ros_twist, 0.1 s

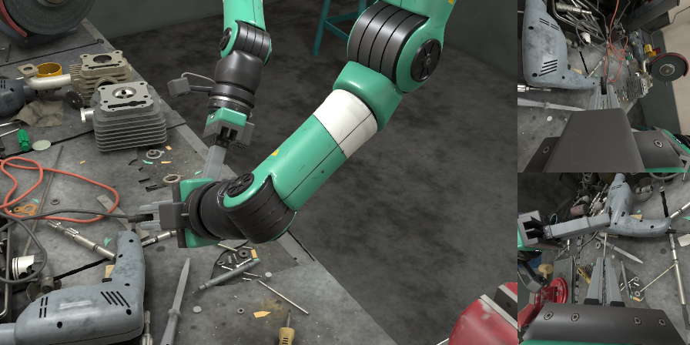R 273 0 143, 66 31 -68, -30 -73 -62, 2. L 347 -25 150, 3 -83 -55, -36 -53 77, 10. Base. Camera 714 539 721, -57 -56 -60, -70 71 1

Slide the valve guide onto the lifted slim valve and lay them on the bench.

right_twist: {linear: {x: 0.000, y: 0.000, z: 0.000}, angular: {x: 0.00, y: 0.00, z: 0.00}}
right_gripper: {position: 0.000}
left_twist: {linear: {x: -0.014, y: 0.012, z: -0.004}, angular: {x: 0.01, y: 0.02, z: 0.03}}
left_gripper: {position: 0.000}
cmd_vel: {linear: {x: 0.000, y: 0.000}, angular: {z: 0.00}}
